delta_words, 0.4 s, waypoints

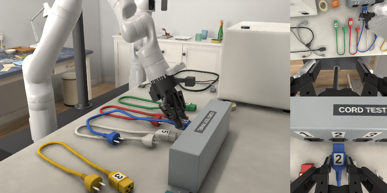R 112 357 768, 44 87 -23, -46 -1 -89, 33. L 47 38 1028, 0 100 0, -52 0 -86, 85. Camera 414, 0 34 94, 100 -1 0

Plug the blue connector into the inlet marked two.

R right 5 down 1 near 2 tipaway 0 close 32 L right 0
